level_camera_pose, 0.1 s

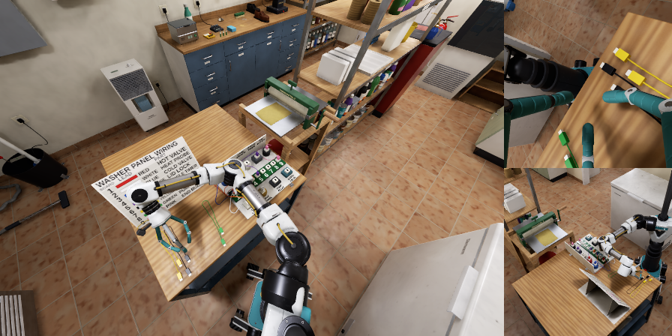R -287 800 133, 46 71 -53, -48 71 52, 44, tips 0 -28 199, 24 14 199, -25 14 199. Base. Head -71 56. Camera 902, 0 83 56, 100 0 0
R428700283546571447452571552044t500500500i500500500m500500500 B500500500 E500500

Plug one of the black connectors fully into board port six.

R425713279547571447453571553043t500499500
